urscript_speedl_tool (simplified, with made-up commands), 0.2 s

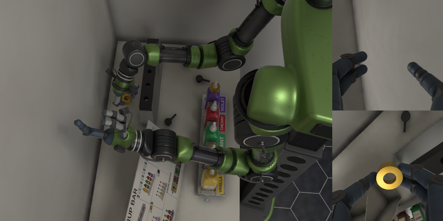R -172 1313 648, -3 100 -2, 62 3 79, 29, tips 0 -22 145, 12 24 146, -12 24 146. L -190 857 363, -47 -88 1, -88 47 3, 63, tips 0 41 146, 12 -40 147, -12 -40 146. Base. Camera 1548, -1 91 41, 100 1 0

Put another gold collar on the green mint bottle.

right: speedl(in_tool([-0.184, 0.066, -0.131, 0.04, -0.02, -0.47]), a=5)
right: rq_move(226)
right: set_thumb([0.000, 0.000, 0.000])
right: set_index([0.000, 0.000, 0.000])
right: set_middle([0.000, 0.000, 0.000])
left: speedl(in_tool([0.000, 0.000, 0.000, 0.00, 0.00, 0.00]), a=5)
left: rq_move(127)
left: set_thumb([0.000, 0.000, 0.000])
left: set_index([0.000, 0.000, 0.000])
left: set_middle([0.000, 0.000, 0.000])
set_base([0.000, 0.000, 0.00])
